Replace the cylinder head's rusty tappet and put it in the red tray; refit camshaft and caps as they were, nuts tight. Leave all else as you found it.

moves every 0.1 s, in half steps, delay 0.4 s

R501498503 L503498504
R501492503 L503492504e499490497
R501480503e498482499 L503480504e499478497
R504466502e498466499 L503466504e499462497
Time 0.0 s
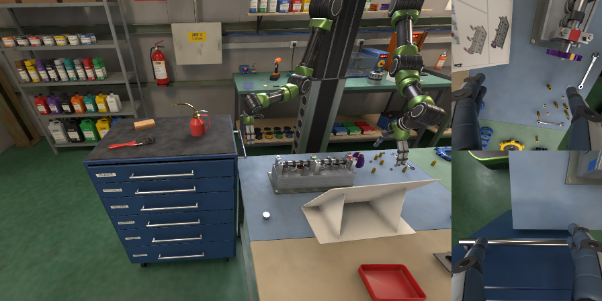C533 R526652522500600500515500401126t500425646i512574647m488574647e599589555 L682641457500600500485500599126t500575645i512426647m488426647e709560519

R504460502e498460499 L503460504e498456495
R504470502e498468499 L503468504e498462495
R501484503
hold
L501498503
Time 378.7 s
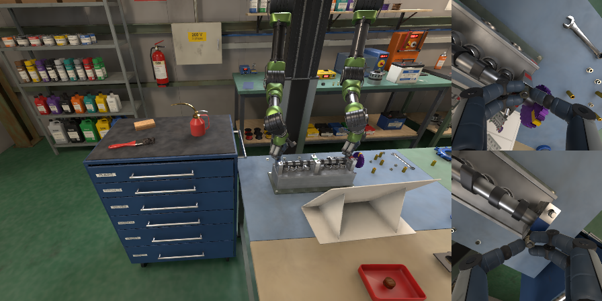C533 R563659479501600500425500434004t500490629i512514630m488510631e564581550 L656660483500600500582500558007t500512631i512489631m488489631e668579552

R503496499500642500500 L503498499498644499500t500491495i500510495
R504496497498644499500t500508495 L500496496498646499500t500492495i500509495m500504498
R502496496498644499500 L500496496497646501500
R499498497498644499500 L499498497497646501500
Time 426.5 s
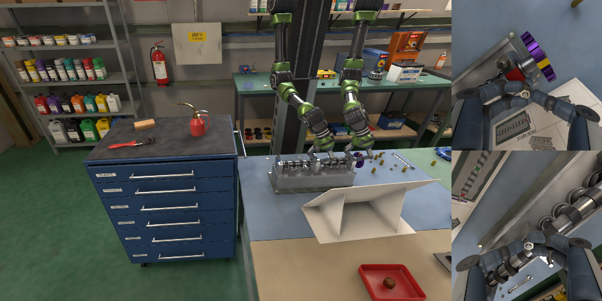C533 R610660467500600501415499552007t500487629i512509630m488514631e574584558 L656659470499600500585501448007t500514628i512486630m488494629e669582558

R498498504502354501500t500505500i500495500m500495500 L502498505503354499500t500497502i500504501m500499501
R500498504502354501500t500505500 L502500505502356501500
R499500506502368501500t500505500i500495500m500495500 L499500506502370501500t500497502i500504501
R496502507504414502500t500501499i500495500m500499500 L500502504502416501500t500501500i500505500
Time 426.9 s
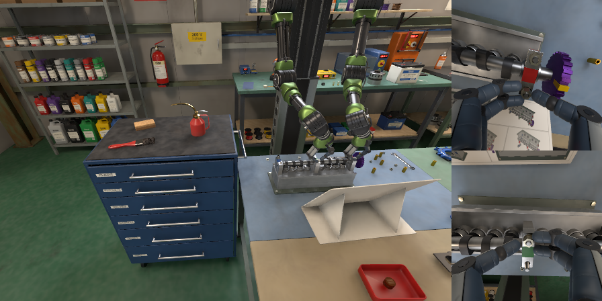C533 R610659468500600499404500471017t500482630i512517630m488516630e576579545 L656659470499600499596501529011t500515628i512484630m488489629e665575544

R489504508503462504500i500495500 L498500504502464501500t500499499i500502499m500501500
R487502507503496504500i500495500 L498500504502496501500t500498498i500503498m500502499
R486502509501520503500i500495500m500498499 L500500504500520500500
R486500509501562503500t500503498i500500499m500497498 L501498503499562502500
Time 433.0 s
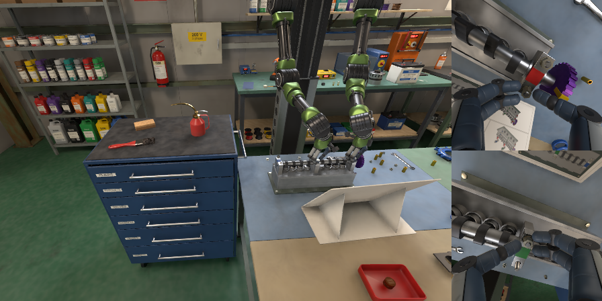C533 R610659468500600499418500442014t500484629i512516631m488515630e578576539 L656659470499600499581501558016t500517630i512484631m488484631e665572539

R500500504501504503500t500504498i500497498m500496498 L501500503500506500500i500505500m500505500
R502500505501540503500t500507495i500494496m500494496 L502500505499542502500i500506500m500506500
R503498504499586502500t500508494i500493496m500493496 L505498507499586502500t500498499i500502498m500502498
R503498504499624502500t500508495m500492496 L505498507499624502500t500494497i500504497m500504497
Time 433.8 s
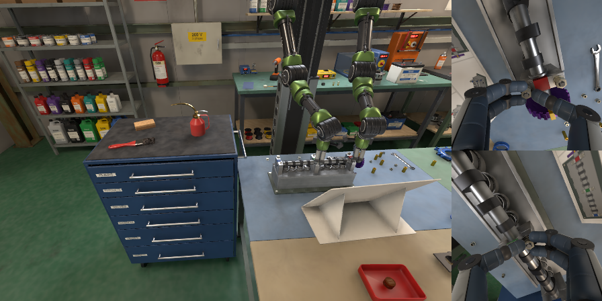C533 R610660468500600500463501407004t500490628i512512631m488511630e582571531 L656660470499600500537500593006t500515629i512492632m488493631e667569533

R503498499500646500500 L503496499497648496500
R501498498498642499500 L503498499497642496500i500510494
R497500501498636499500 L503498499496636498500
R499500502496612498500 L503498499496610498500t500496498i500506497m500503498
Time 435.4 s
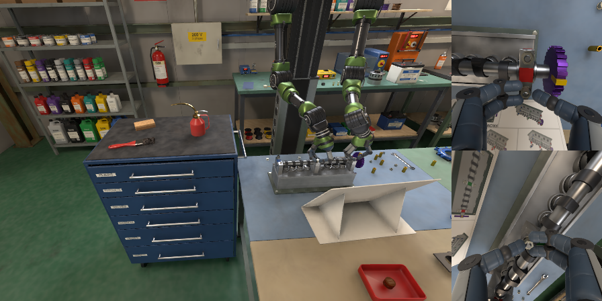C533 R610660467500600500436500577003t500490628i512511631m488510630e574584562 L656659470499600500600501501013t500516628i512485631m488489630e666577547

L498502504502426501500t500495501i500505500m500499500
L501502503502472501500t500498498i500502498m500503498
L501502503501498503500t500495496i500505497m500506496
L503500504499528502500t500493494i500507495m500510495
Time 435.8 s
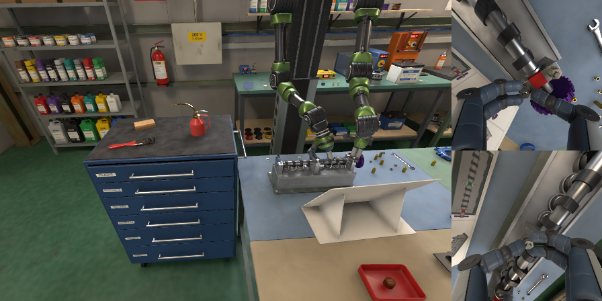C533 R610660467500600500436500577003t500490628i512511631m488510630e574584562 L656659471500600499555501584008t500514629i512487631m488489631e666570534

L504498502499572502500m500509495
L505498503497614501500
L504498502497638501500t500493496i500508496m500508496
L504498502498646499500m500506497
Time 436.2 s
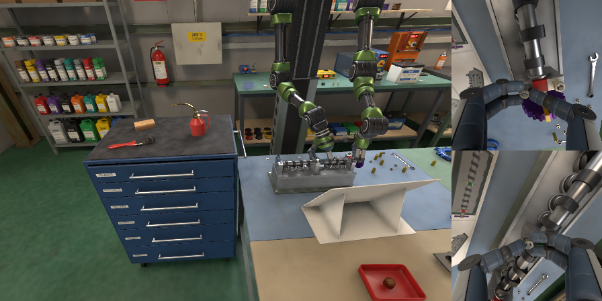C533 R610660467500600500436500577003t500490628i512511631m488510630e574584562 L656660471500600500526500597006t500512629i512489631m488489631e668568531

L503496499498646499500i500510495m500504498
L503496499499648497500
L501496498498648499500
L501498498496648498500
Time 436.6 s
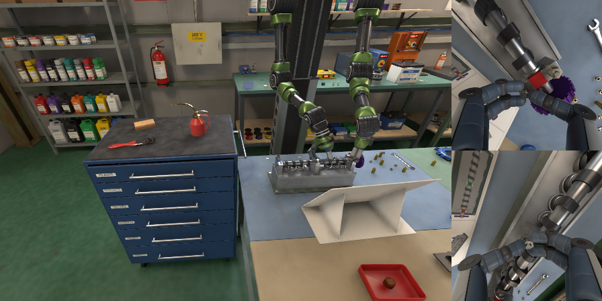C533 R610660467500600500436500577003t500490628i512511631m488510630e574584562 L656660470498600500572501570003t500510627i512488631m488493629e666571536

L498500499496648498500
L497500501495626497500
L499500502496580498500
hold
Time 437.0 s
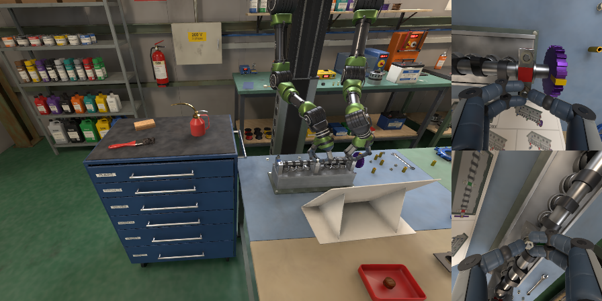C533 R610660467500600500436500577003t500490628i512511631m488510630e574584562 L656660470498600501600502491003t500510627i512488631m488493629e667578549

L501498503497512501500
hold
hold
hold
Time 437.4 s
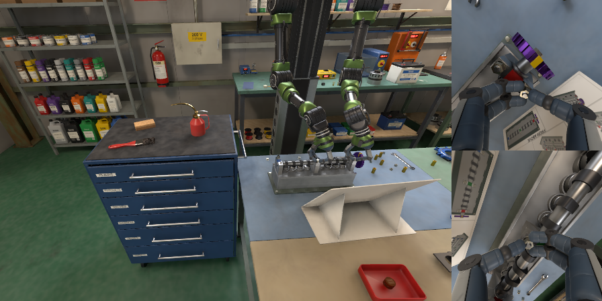C533 R610660467500600500436500577003t500490628i512511631m488510630e574584562 L656660469499600501568501426003t500510628i512488631m488493629e671583562

L502498501498496499500t500497498i500506497m500502499
L502498501498486499500t500499500i500501500m500501500
L503496504500446500500t500501500i500499500m500499500
L503494504500402500500t500503500i500497500m500497500
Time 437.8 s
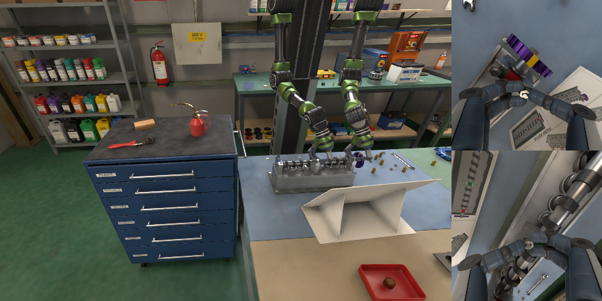C533 R610660467500600500436500577003t500490628i512511631m488510630e574584562 L656660469499600501564501423003t500510628i512488631m488493629e672583563

L502494505502368501500t500504500i500496500m500496500
L502494505501356498500i500496500m500497499
L502496505503354499500t500502500i500498500m500498499
L500496504503354499500t500500499
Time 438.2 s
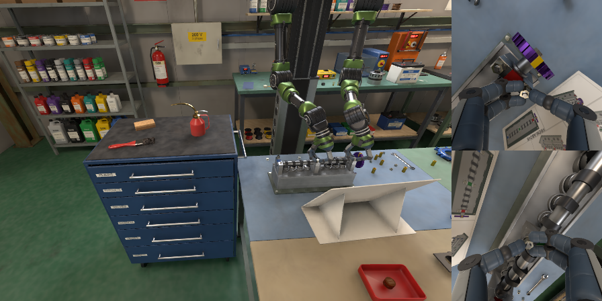C533 R610660467500600500436500577003t500490628i512511631m488510630e574584562 L656660470499600500576501435005t500512628i512488631m488492630e671583561

L500496504503354499500
L500496504503354499500t500498502i500505500m500503501
L500498504503354499500t500497502
L500502504504364502500i500506500m500499501
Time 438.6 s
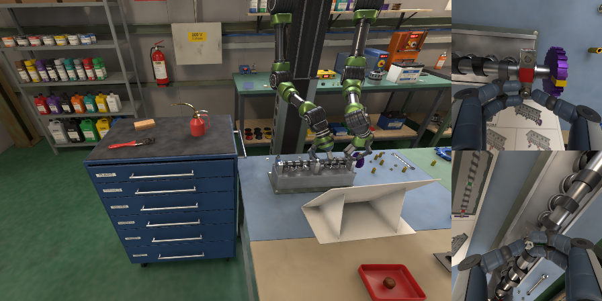C533 R610660467500600500436500577003t500490628i512511631m488510630e574584562 L656659470498600499599502514012t500515628i512484631m488488630e666578548

L500502504504406502500t500495500i500506499
L501502503502456501500t500495500i500506499
Rt500509494i500493496m500495497 L501502503500492500500t500501500
L502500501499512502500t500501500i500506499
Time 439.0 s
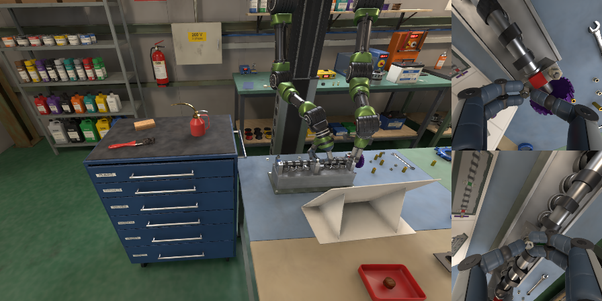C533 R610660467500600500436500577003t500490628i512511631m488510630e574584562 L656659471500600499553501585008t500513629i512487631m488489630e666570535

L504500502499554502500t500499499i500502498
L506500501499598502500t500495497i500504497m500502499
L506500501497632501500t500491496i500506496m500505498
L505498498497644501500t500490494i500509495m500507497
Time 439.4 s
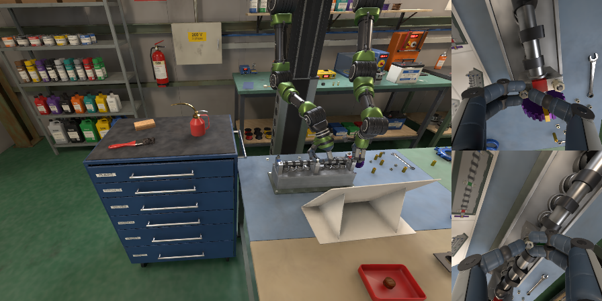C533 R610660467500600500436500577003t500490628i512511631m488510630e574584562 L656659471500600500526500597005t500511630i512490632m488488630e668568531

L504498497498646499500
L502498496498646499500
L502498496496646498500
L500498496496644498500t500492495
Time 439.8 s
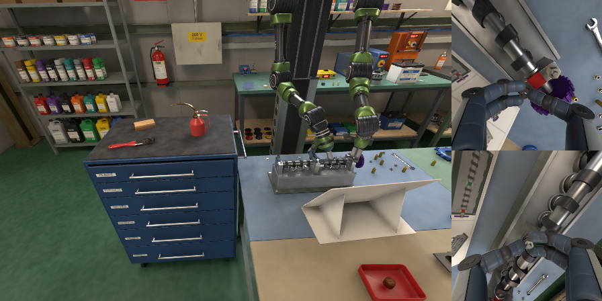C533 R610660467500600500436500577003t500490628i512511630m488510630e574584562 L656660471498600500573501568003t500509629i512490631m488489630e666570535

L497500496496644498500
L496500498496636498500
L496500500496596498500
L497500501496550498500
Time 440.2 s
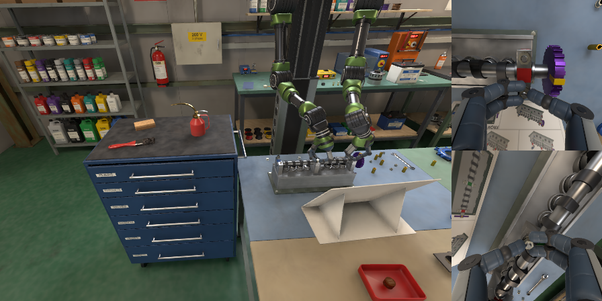C533 R610660467500600500436500577003t500490628i512511630m488510630e574584562 L657660470498600501599502487003t500509629i512490632m488489630e667578549

L497500501498516499500
Li500508495m500505497
Li500509495
R501498503t500506496i500494497m500496498 Lt500494496i500507496m500504498
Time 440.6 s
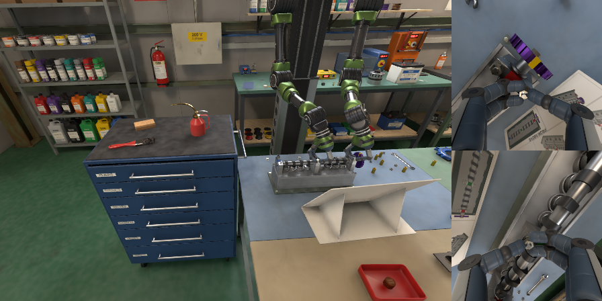C533 R610660467500600500436500577003t500490628i512512630m488510630e574584561 L656660469499600501566501425003t500509629i512490631m488489630e671583562

R501498503500496500500t500502498i500498499m500499499 L499500502500494500500t500498499i500503499m500502499
R504496502500486500500t500499500i500501500m500501500 L499498502500484500500t500501500i500499500m500499500
R503496504500452500500t500498500i500502500m500502500 L500496504500446500500t500502500i500498500m500498500
R500494504500416500500t500497500i500504500m500504500 L500494504500404500500t500504500i500496500m500496500
R500494504498388499500t500496500i500504500m500504500 L499494506500372500500t500504500i500495500m500495500
R500494504499378497500i500502500 L499496506500362500500t500506500i500494500m500497501
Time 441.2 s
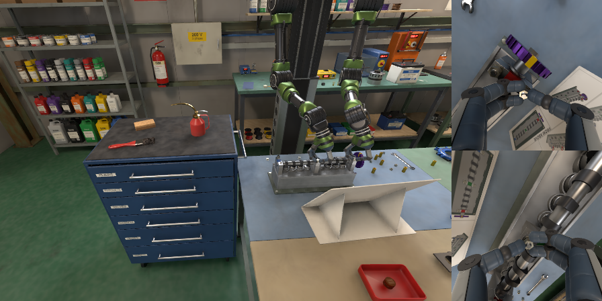C533 R610660467500600500436500577004t500489628i512512631m488510630e574584561 L656660469500600500564501423003t500509629i512490631m488489630e672583563

R501496503499376497500i500501500m500502500 L499498506503358499500i500497499
R500498504501376498500m500502500 L502498505503358499500t500503500
R500498504501376498500t500499501 L502498505504358500500
R500498504502376501500 L503498506504358500500
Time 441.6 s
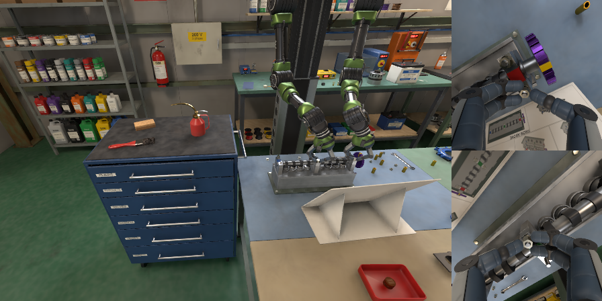C533 R610659468499600501411499545011t500486628i512515631m488513630e574583557 L656659470499600500591501458010t500513629i512486632m488485630e669581556

R501496503502376501500t500499501 L502500508504358500500
R500496504502376501500 L502500508505366498500
R498498504502376501500 L501502507504406500500t500499500
R498500504502384501500 L496500507504450500500t500499500
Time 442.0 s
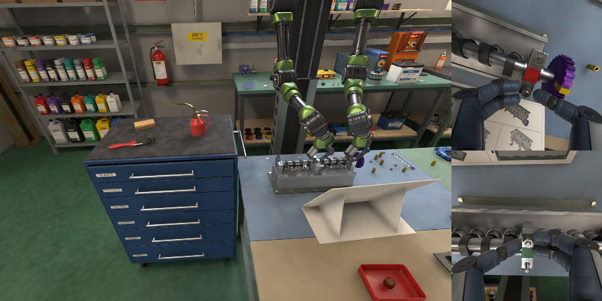C533 R610659468500600500404500473014t500484628i512516631m488515630e576579545 L656659470498600499592502539017t500517629i512484631m488484631e665574542

R498502504502418501500t500503499i500498499m500498500 L492500507t500497498i500502499m500502499
R496502503500456500500t500506497i500495498m500496498 Lt500493496i500505497m500505497
Rt500508495i500493497m500493497 Lt500489494i500508496m500508496
Rt500505497i500495498m500494498 Lt500489494
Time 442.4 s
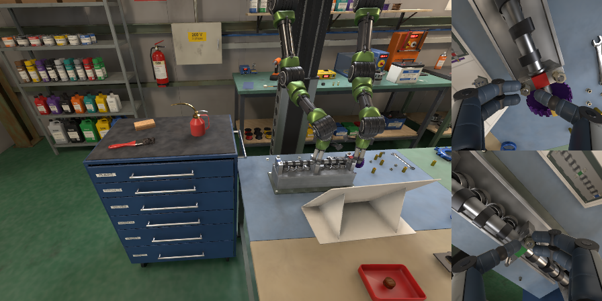C533 R610659468500600500447500415015t500484629i512516631m488515630e581573533 L657660470500600499539501592019t500519630i512483631m488484631e667569532

R498500504500504500500t500505497i500496498m500493497 L488498505499502502500i500508497
R498500504500508500500m500492497 L488500505499504502500t500489494
R498502504500510500500t500506497i500496498m500490496 L488500505500506500500i500509497m500501500
R498500504499512502500i500497499 L488500505500510500500t500489494m500501500
